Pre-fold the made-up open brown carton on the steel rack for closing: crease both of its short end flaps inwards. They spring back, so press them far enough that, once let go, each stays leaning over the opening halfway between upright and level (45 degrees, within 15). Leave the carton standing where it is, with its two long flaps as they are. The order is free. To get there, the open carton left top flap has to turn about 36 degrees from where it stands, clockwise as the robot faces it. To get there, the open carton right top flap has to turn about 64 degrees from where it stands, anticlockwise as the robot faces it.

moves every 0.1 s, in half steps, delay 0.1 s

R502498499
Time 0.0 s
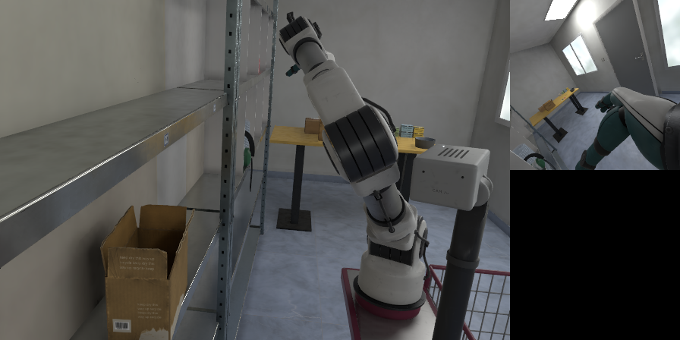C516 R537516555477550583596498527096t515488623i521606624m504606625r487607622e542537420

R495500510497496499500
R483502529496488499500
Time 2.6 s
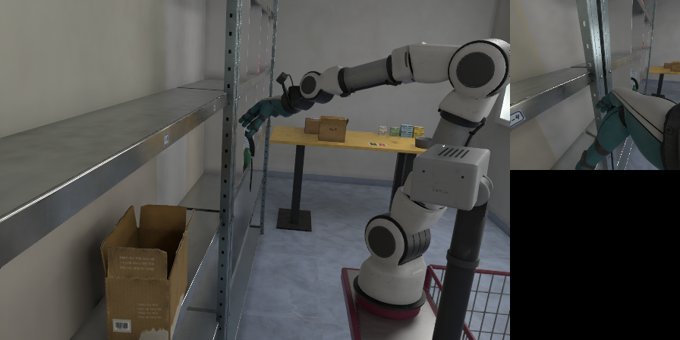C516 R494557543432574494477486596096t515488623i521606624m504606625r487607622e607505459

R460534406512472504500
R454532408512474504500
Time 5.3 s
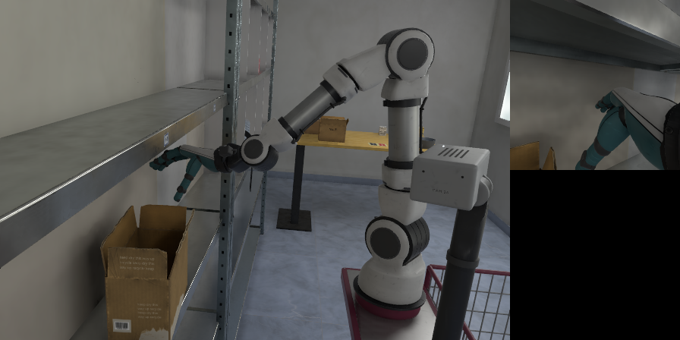C516 R446582492430570486440454566096t515488623i521606624m504606625r487607622e574501490

R491520476
R498506465
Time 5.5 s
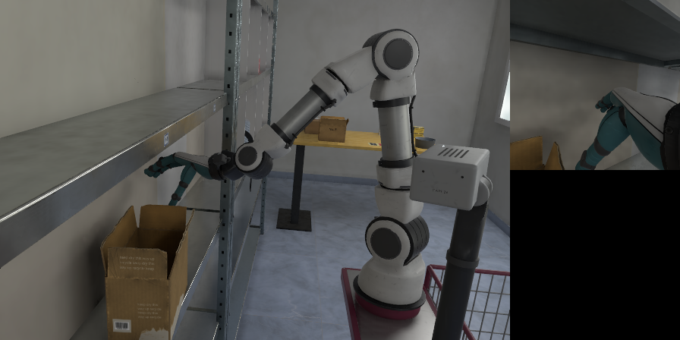C516 R445585490430570486440454566096t515488623i521606624m504606625r487607622e570501493

R500498460
R501494461
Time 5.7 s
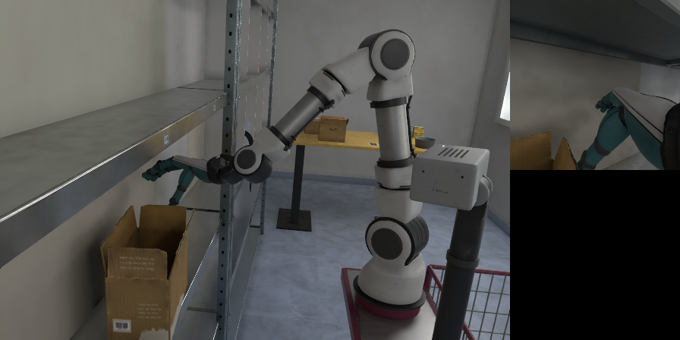C516 R445585486430570486440454566096t515488623i521606624m504606625r487607622e569502493

R501496461
R503498461
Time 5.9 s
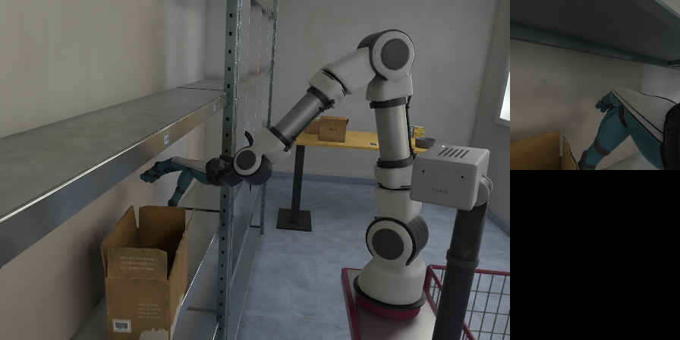C516 R445585482430570486440454566096t515488623i521606624m504606625r487607622e569502492

R502502463
R502504470
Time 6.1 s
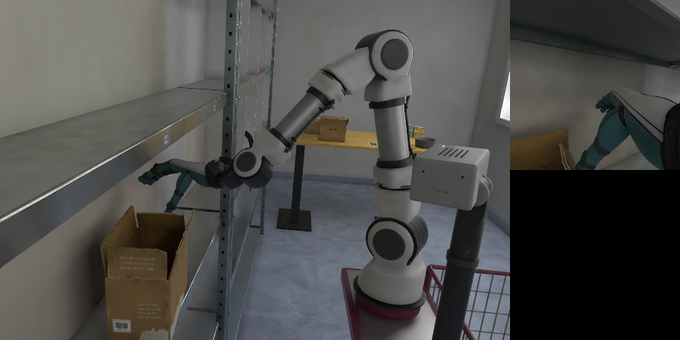C516 R445586478430570486440454566096t515488623i521606624m504606625r487607622e567502492

R502502482
R502500493
